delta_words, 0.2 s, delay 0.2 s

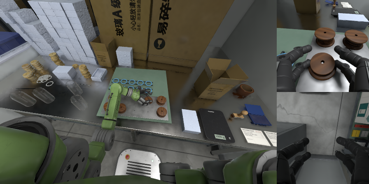R 503 789 -60, 0 100 0, 5 0 100, 57, tips 18 -37 147, 18 37 147, -18 37 147, -18 -37 147. L 83 593 398, 90 45 -1, -2 1 -100, 47, tips 18 31 147, 18 -31 147, -18 -34 147, -18 33 147. Base. Camera 1402, 0 79 61, 100 0 0

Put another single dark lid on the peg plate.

R right 0 open 1t500501500i500500500m500500500r500500500 L down 5 open 28t500514500i500485500m500515496r500485496 B500500500
